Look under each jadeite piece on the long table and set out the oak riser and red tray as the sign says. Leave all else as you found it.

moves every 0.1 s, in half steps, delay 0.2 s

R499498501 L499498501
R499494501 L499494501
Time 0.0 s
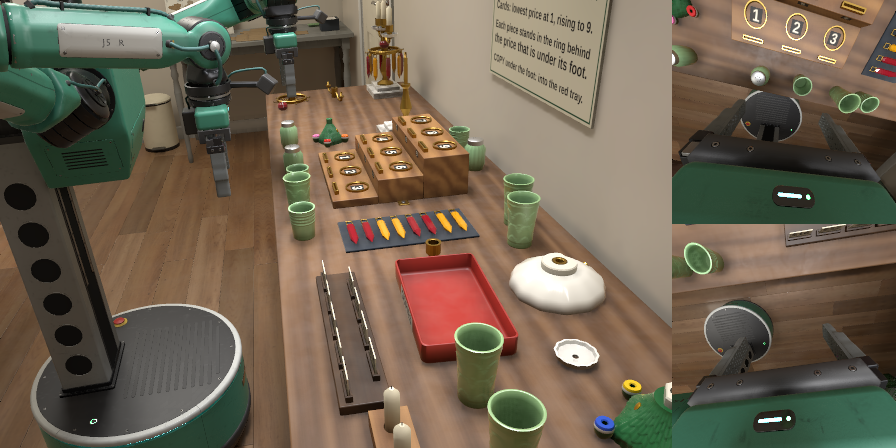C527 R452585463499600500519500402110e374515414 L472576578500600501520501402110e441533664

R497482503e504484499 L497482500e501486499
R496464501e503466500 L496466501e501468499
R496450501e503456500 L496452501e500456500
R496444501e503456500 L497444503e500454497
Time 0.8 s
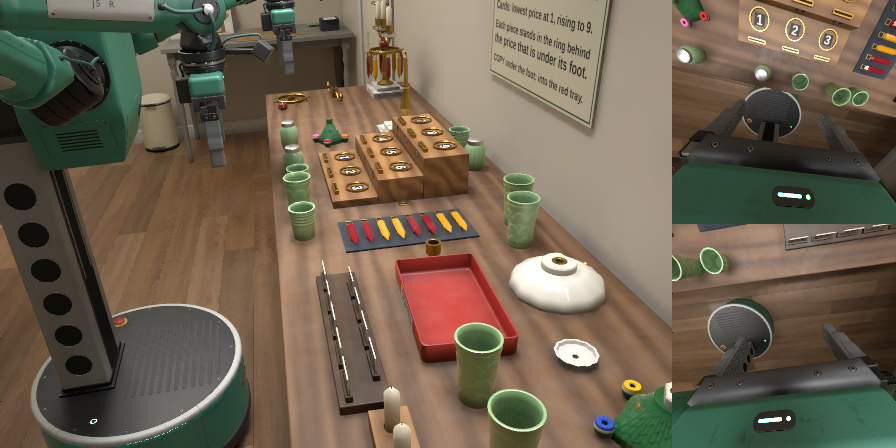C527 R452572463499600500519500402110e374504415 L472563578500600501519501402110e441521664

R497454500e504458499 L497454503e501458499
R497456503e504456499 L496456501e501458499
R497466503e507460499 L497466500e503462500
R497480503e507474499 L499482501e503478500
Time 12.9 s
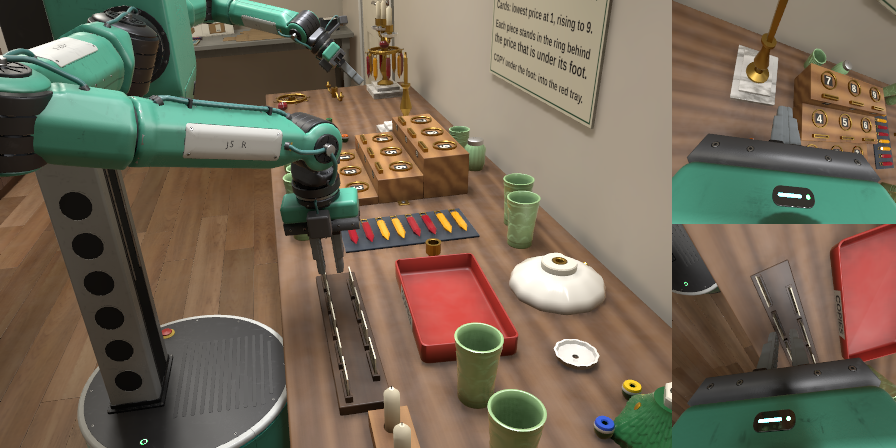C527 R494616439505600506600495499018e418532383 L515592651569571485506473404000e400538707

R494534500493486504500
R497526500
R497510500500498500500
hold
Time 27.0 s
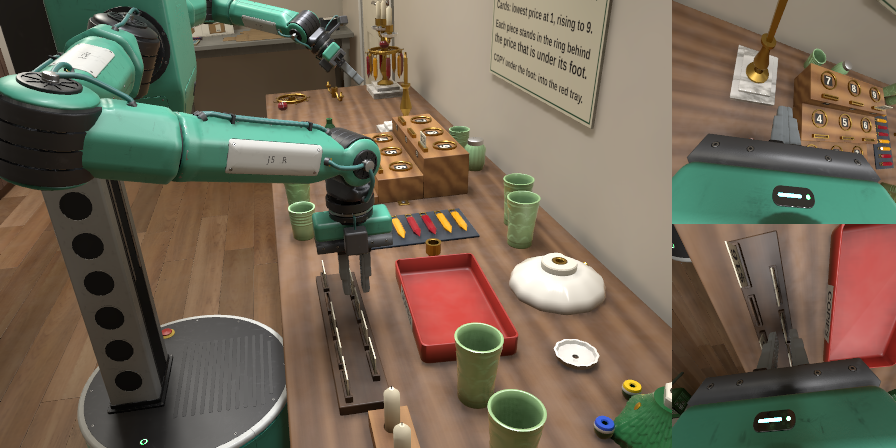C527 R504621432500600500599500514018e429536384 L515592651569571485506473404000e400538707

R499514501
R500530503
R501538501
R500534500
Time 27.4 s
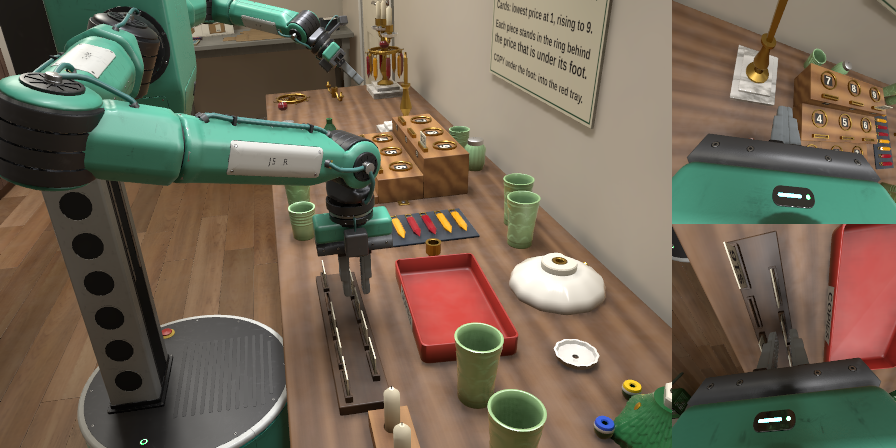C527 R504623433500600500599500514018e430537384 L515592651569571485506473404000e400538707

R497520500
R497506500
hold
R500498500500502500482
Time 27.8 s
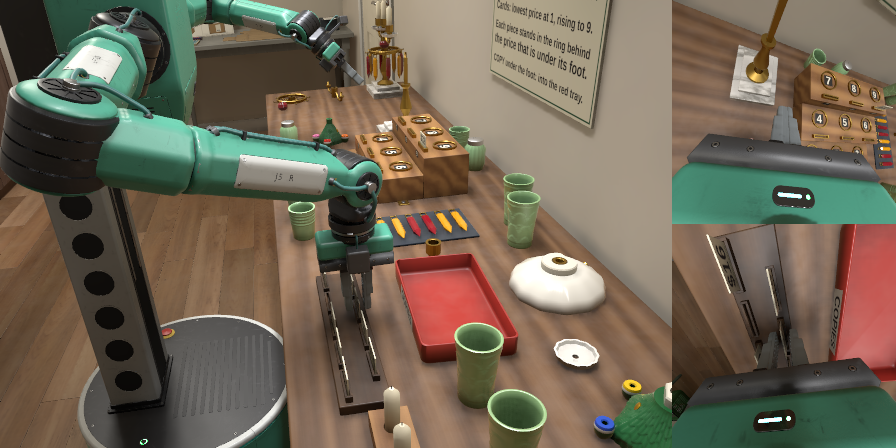C527 R504629433500600500599500514018e432538385 L515592651569571485506473404000e400538707

hold
hold
R497498500
hold
hold
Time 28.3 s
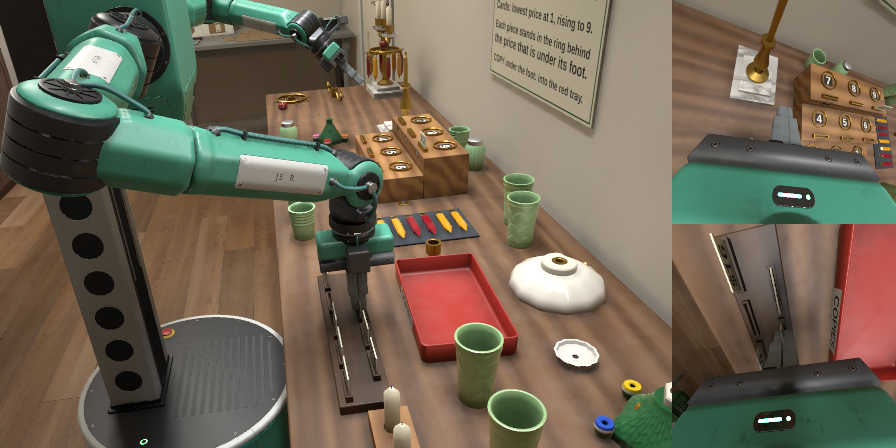C527 R504629433500600500599500513001e432538385 L515592651569571485506473404000e400538707

hold
hold
hold
R497488500
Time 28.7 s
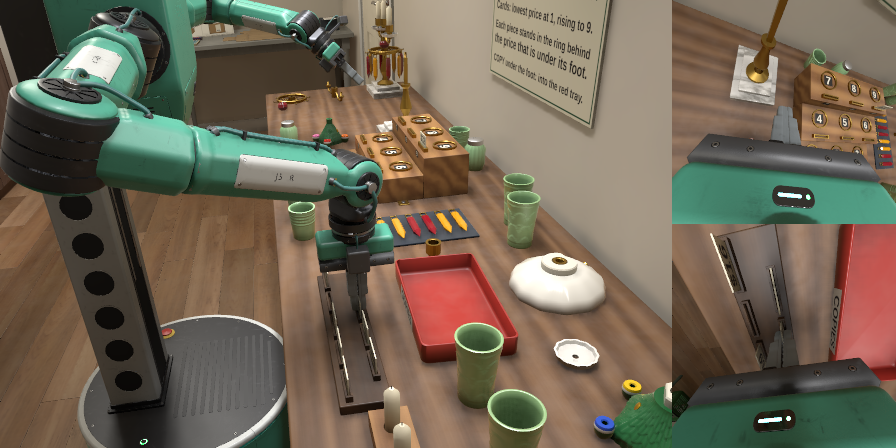C527 R504629433500600500599500513001e432538385 L515592651569571485506473404000e400538707

R497474500
R499456501
R500442503
R500430508
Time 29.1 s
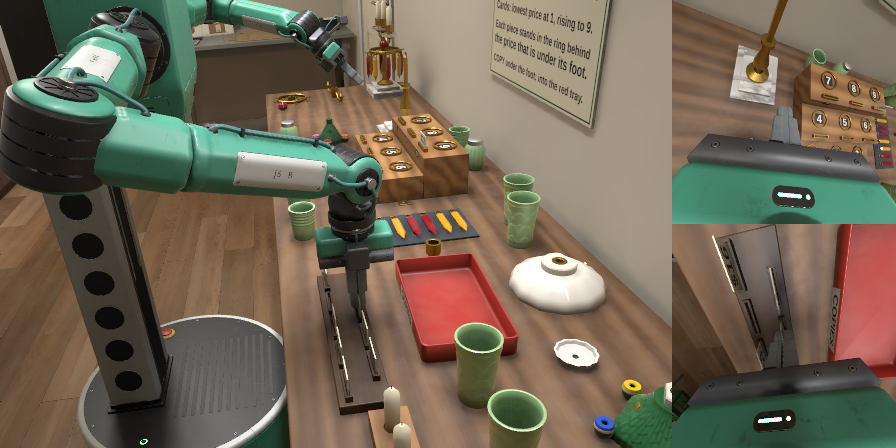C527 R504626433500600500599500513001e431537385 L515592651569571485506473404000e400538707

R503428517
R506432534
R512440554501498501500
R519454578
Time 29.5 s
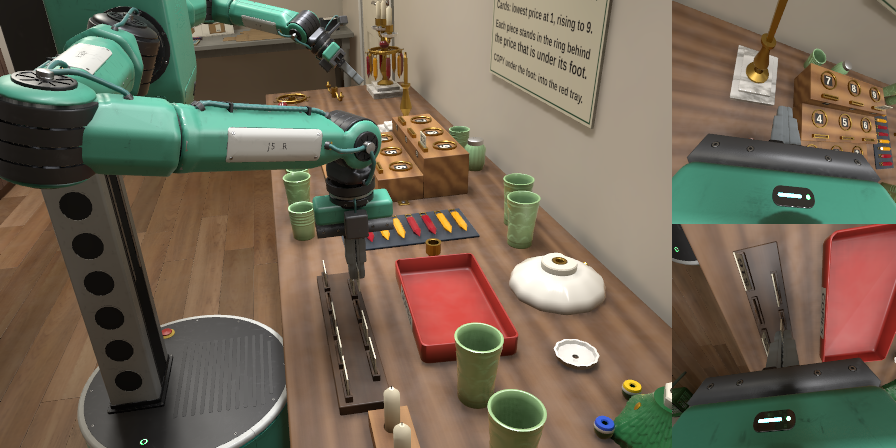C527 R504614434500600500599500513001e429536384 L515592651569571485506473404000e400538707

R525470597503500500500e581522518
R526484607504500501500e592522526
R526490610504500501500e595522532
R525494609504500501500e596522539
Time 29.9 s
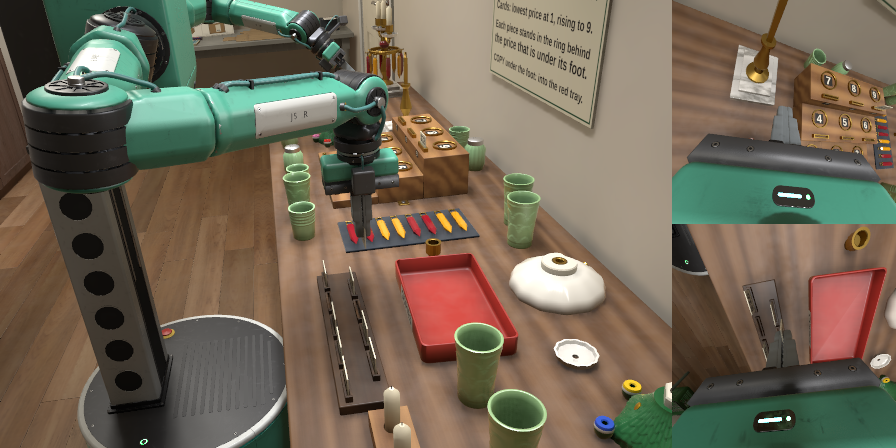C527 R508604449500600501599500513001e440539387 L515592651569571485506473404000e400538707

R525494609
R526494607503500500500
R526492607506500500500
R526492607506500500500
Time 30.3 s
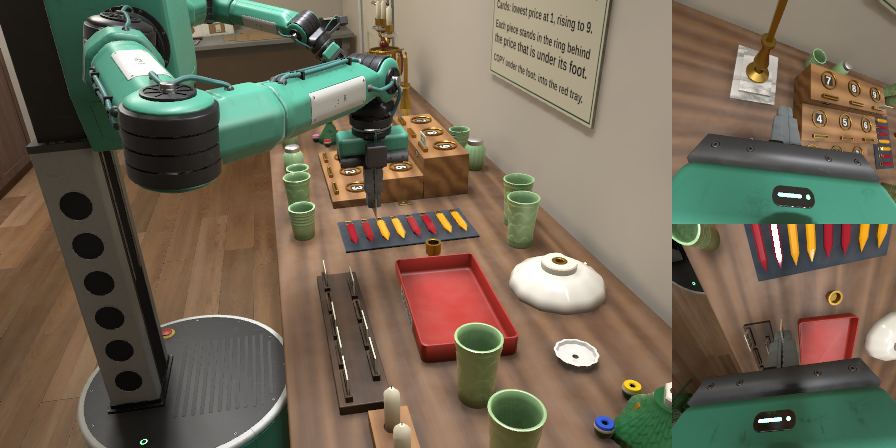C527 R514603472499600503599501513001e460544395 L515592651569571485506473404000e400538707

R526492607
R526494607503500500500e585514579
R526494607506500500500e577508579
R526492607506500500500e573506583
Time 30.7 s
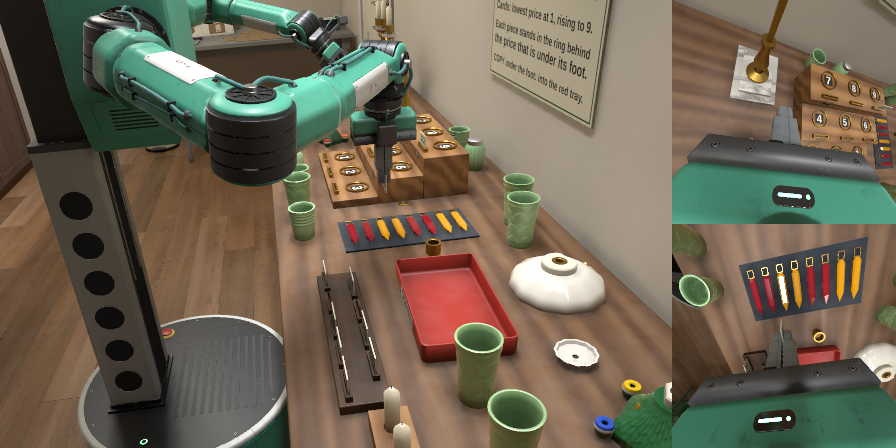C527 R520601495499600506599500514001e479548408 L515592651569571485506473404000e400538707

R525492606
R526492607504500499500
R526492607506500500500
R525492606
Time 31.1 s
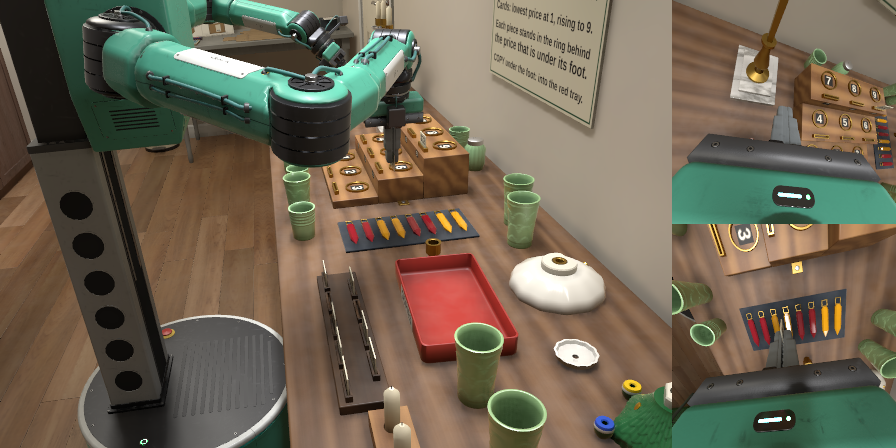C527 R526600517498600508599501513001e494550426 L515592651569571485506473404000e399538707

R525494606504500499500
R526494607504500499500e540498599
R527492606506500500500
R527492606
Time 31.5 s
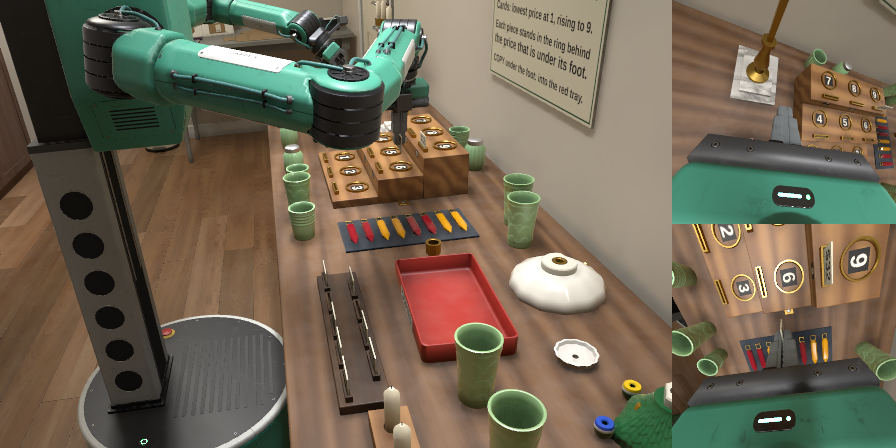C527 R531599540498599511599500513001e505551445 L515592651569571485506473404000e399538707

R526494604506500500500
R526492604
R526492602504500499500
R523496596504500499500e506494599
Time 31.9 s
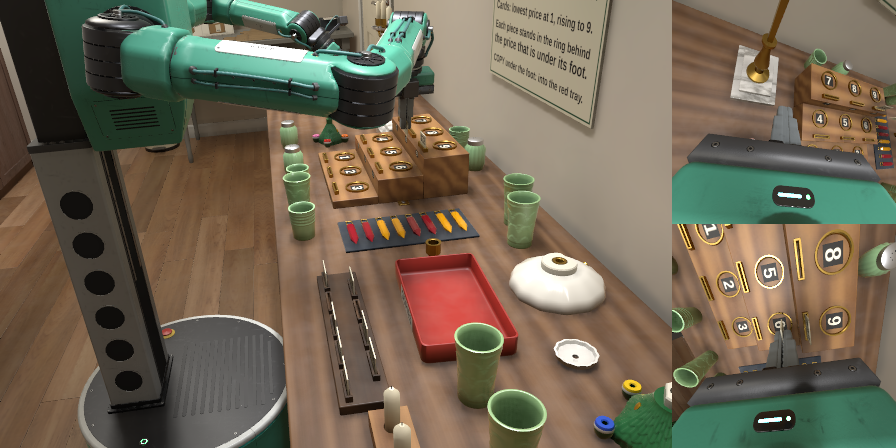C527 R537598563497599513599501513001e511551467 L515592651569571485506473404000e399538707

R520506582e501496585
R513522549e498506557
R506536517
R501528499
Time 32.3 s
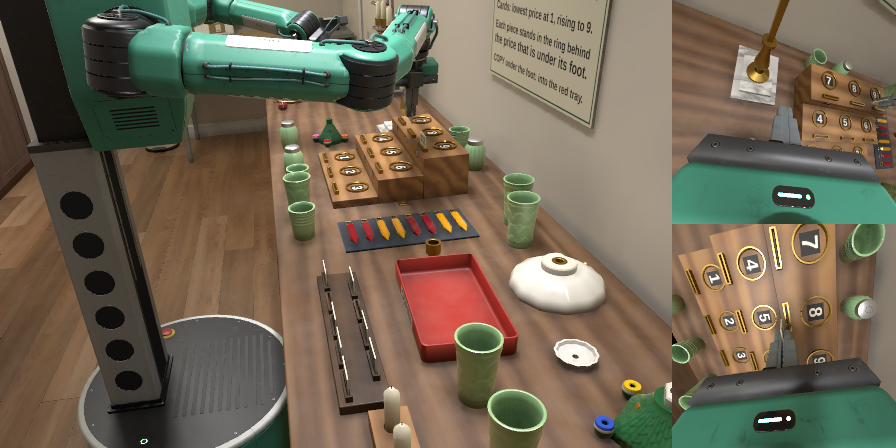C527 R542599585497599515599501514001e512550489 L515592651569571485506473404000e399538707

hold
R499498499
hold
hold
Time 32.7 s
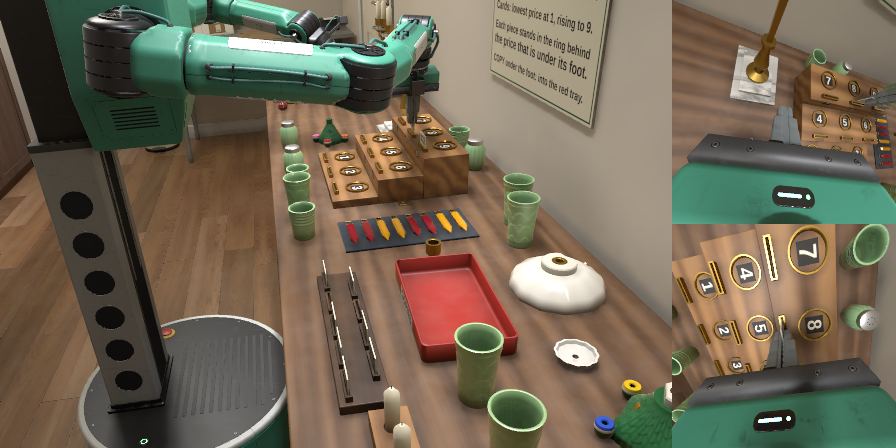C527 R543604586498599516599500513001e512552490 L516592651569571485506473404000e400538707

hold
R499498496
R499498493
hold
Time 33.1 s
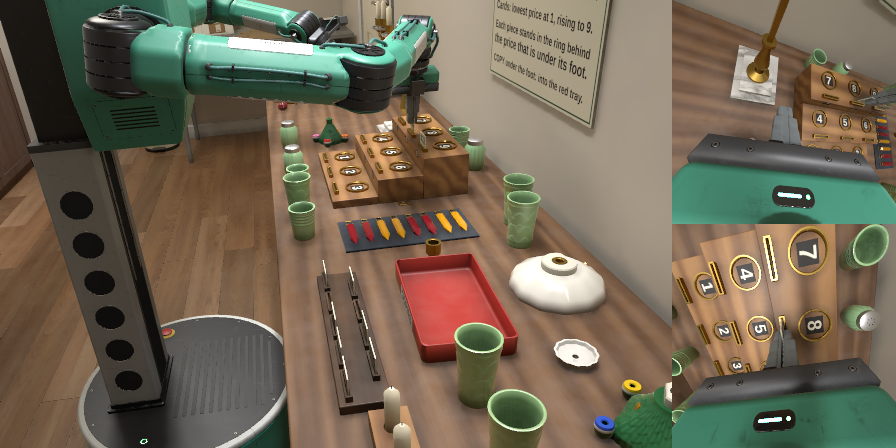C527 R543604586498599516599500513001e512552490 L515592651569571485506473404000e399538707

hold
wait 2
R500502497
R500506497
R499510496
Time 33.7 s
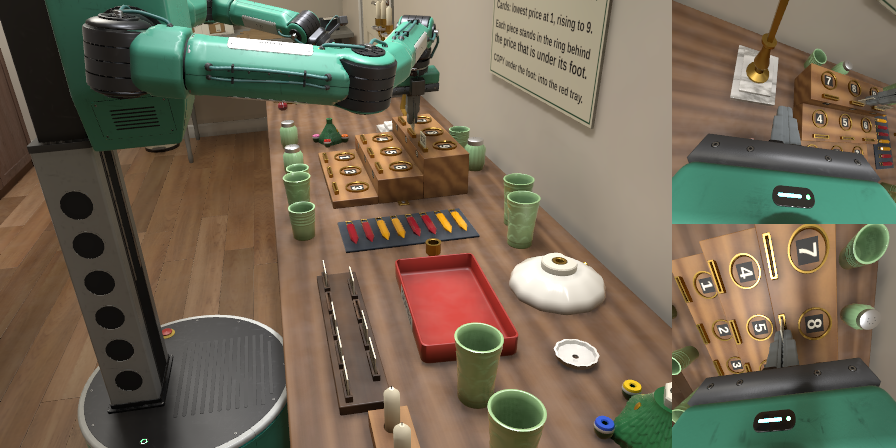C527 R543604586498599516599500513001e512553489 L515592651569571485506473404000e399538707

R499508496
R499506493
R499508493497500500500
R499512493490500499500
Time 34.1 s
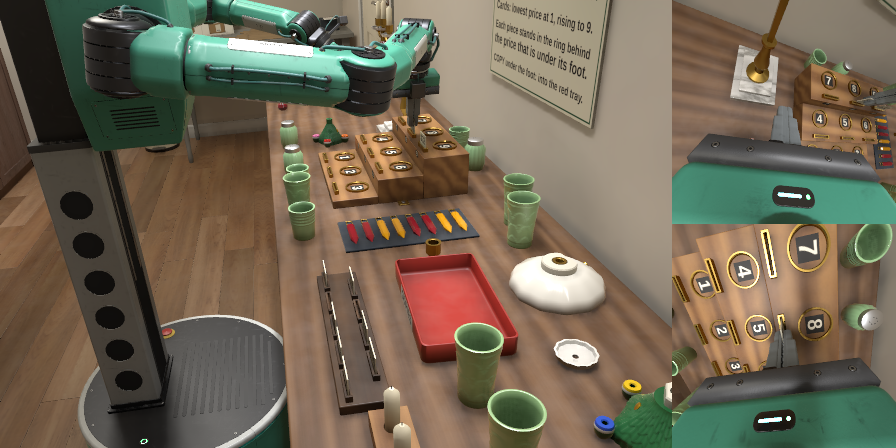C527 R543605585498599516599500514001e511553489 L515592651569571485506473404000e399538707

R499516496482500499500
R500498497503500500500
hold
hold
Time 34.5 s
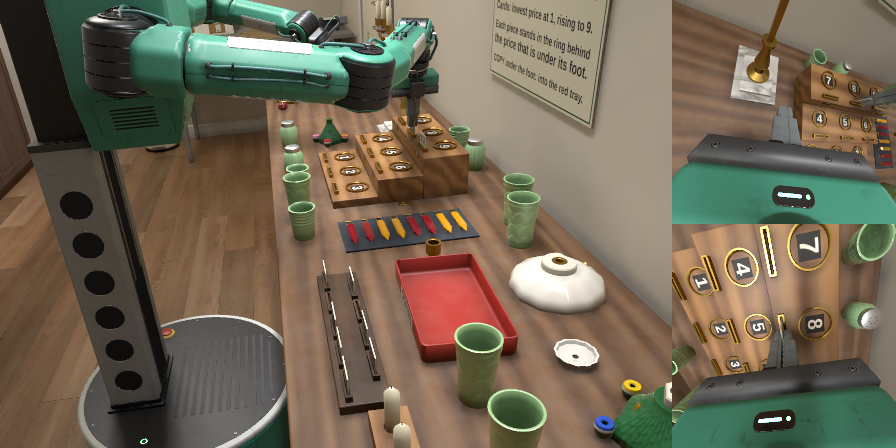C527 R543606586499600510599500514001e511552492 L515592651569571485506473404000e400538707

hold
hold
hold
R497496500
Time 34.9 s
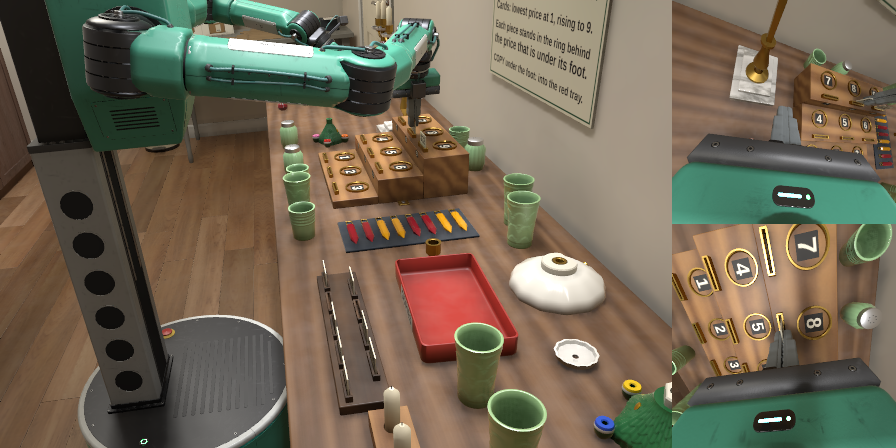C527 R544605585498599515599499514001e512553489 L516592651569571485506473404000e400538707

hold
R499494499
hold
hold
hold
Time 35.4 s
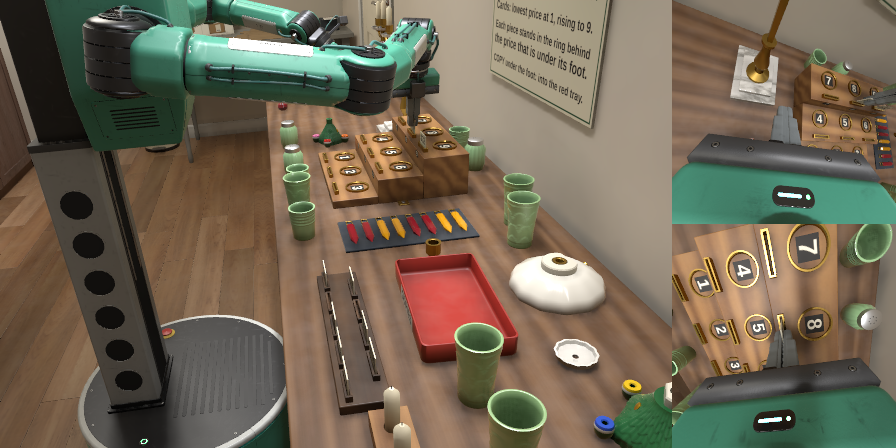C527 R543605585498599515599500514001e511553490 L515592651569571485506473404000e399538707

hold
hold
hold
R497498500
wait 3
R499498496
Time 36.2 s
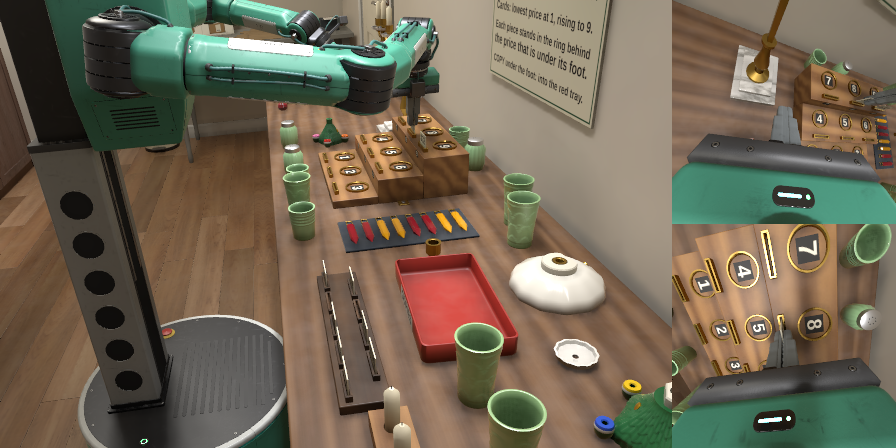C527 R543605586498599515599500514001e511553490 L515592651569571485506473404000e399538707

hold
R497498494
R497498494
hold
R500498494
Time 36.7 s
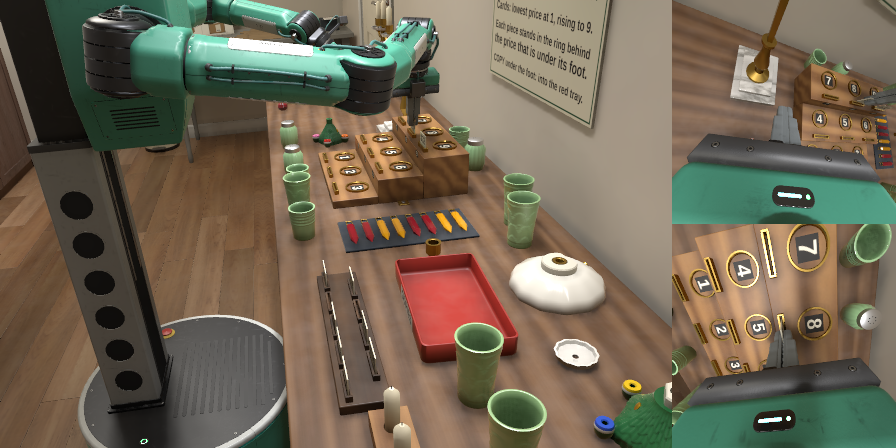C527 R543605585498599515599500514001e512553489 L515592651569571485506473404000e399538707

hold
hold
R499498496
hold
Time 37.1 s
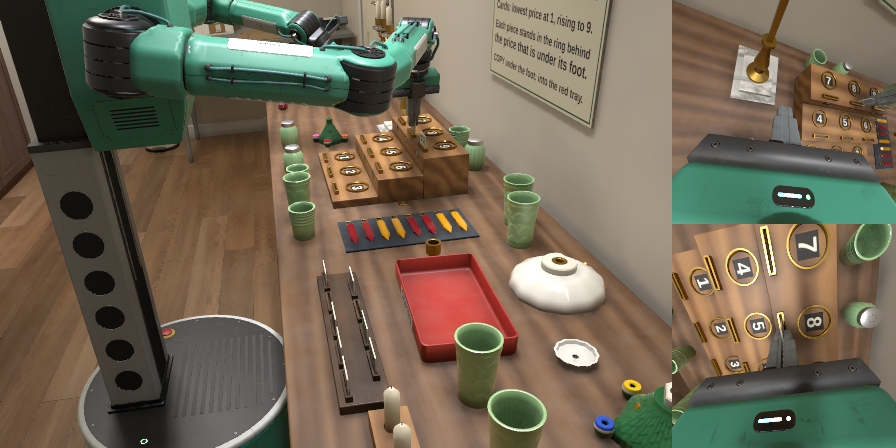C527 R543605585498599515599500514001e512553489 L515592651569571485506473404000e399538707

R499498496
R499498496
hold
R499498496
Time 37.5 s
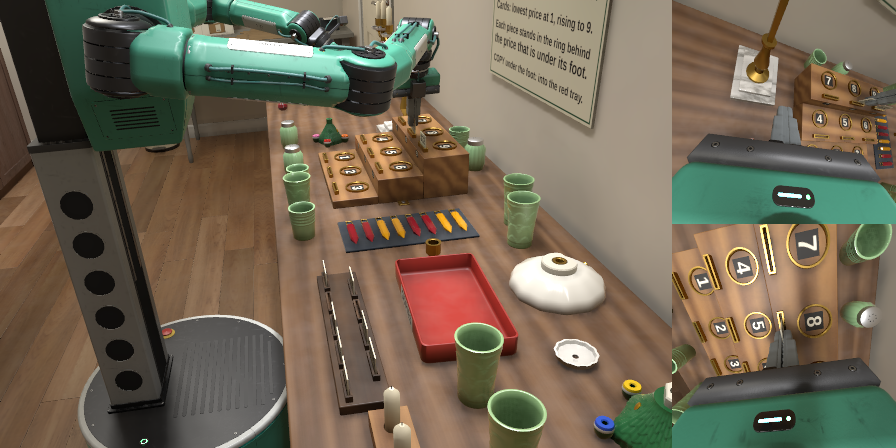C527 R543605584498599515599500514001e512553489 L515592651569571485506473404000e399538707

R499498496
R499498496
R499498496
hold
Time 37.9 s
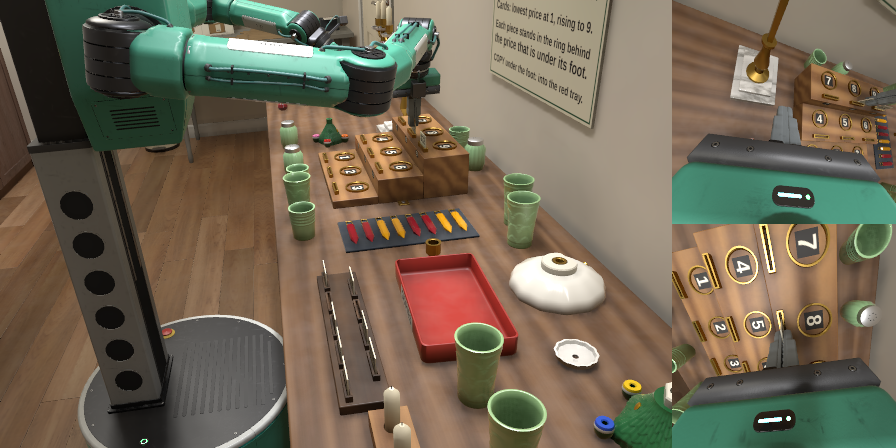C527 R544605584498599515599500514001e512553488 L515592651569571485506473404000e399538707

hold
hold
R499494499
R497490500
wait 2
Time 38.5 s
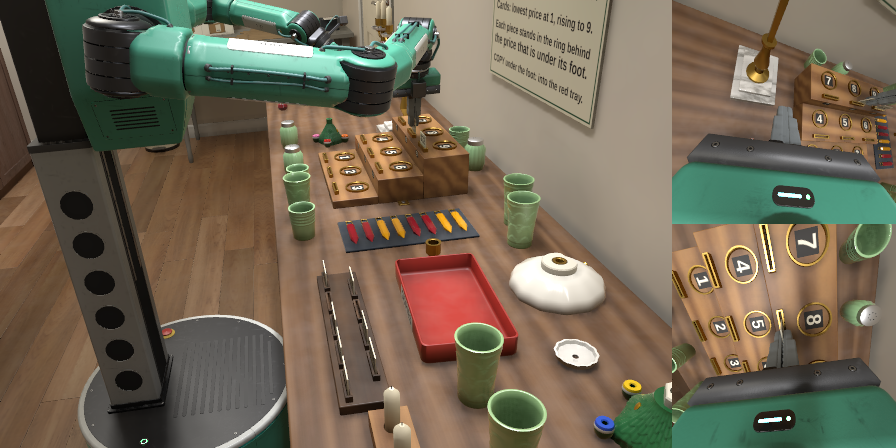C527 R544604584498599515599500514001e512553488 L515592651569571485506473404000e399538707

hold
R499498499
R499498504501500501500
R497500509
R497500511503500500500
R497502509503500500500
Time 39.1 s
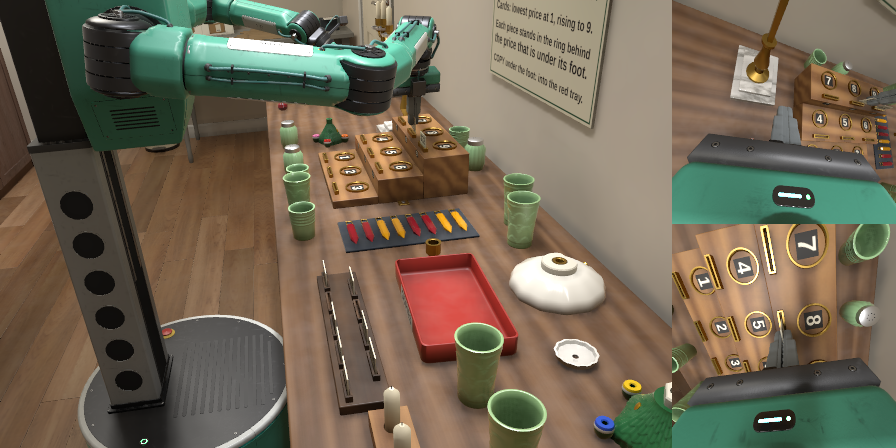C527 R544604584498599515599500514001e512553489 L515592651569571485506473404000e399538707

R497506503
R497508497
R499506493
R499504493496500499500
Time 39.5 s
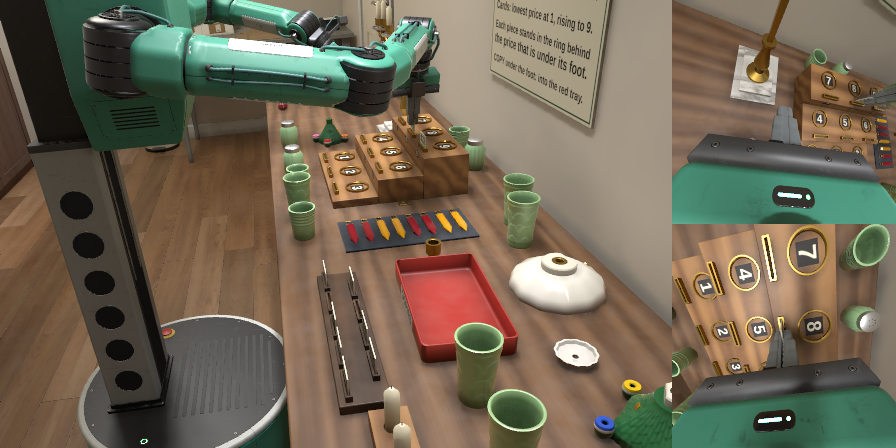C527 R543605586497599516599500514001e511554490 L515592651569571485506473404000e399538707

R499508496487500499500
R500510500483500497500
R499508501483500497500
R499506501482500496500
